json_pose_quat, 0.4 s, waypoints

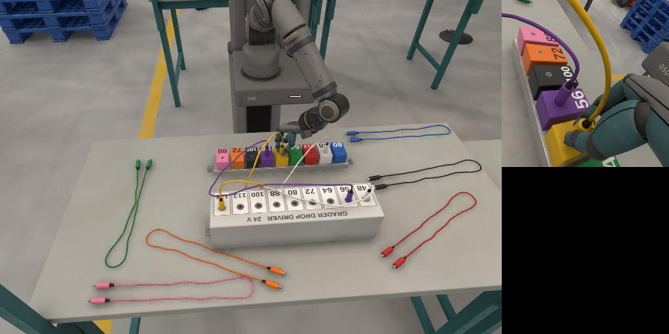R 436 30 73, 18 -21 -96, -76 -65 0, 1, tips 15 29 104, 14 48 106, 6 38 53. Base. Camera 1148 -104 748, -69 4 -72, 7 100 -1
{"arm": {"position": [0.436, 0.030, 0.073], "rotation": [0.060, 0.898, -0.417, 0.128], "gripper": 0.001, "thumb": [0.015, 0.029, 0.104], "index": [0.014, 0.048, 0.106], "middle": [0.006, 0.038, 0.053]}, "base": [0.000, 0.000, 0.000]}

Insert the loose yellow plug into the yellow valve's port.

{"arm": {"position": [0.435, 0.032, 0.080], "rotation": [0.058, 0.899, -0.417, 0.125], "gripper": 0.005, "thumb": [0.015, 0.027, 0.104], "index": [0.013, 0.051, 0.106]}}
